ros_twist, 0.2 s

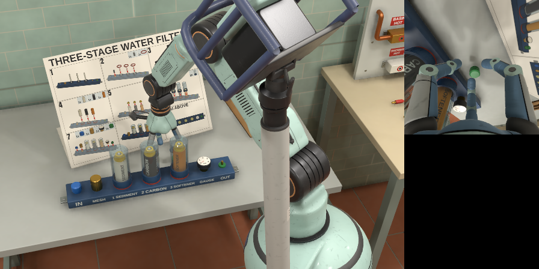R 472 -117 63, -1 1 -100, -16 -99 -1, 43, tips 0 -30 147, 26 15 146, -26 15 146. Base. Camera -335 944 1266, 40 -64 -65, -85 -53 1

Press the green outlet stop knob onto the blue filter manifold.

twist: {linear: {x: -0.128, y: -0.070, z: -0.030}, angular: {x: -0.03, y: -0.04, z: -0.37}}
gripper: {position: 0.043}
thumb: {thumb_x: 0.000, thumb_y: 0.000, thumb_z: 0.000}
index: {index_x: 0.000, index_y: 0.000, index_z: 0.000}
middle: {middle_x: 0.000, middle_y: 0.000, middle_z: 0.000}
cmd_vel: {linear: {x: 0.000, y: 0.000}, angular: {z: 0.00}}
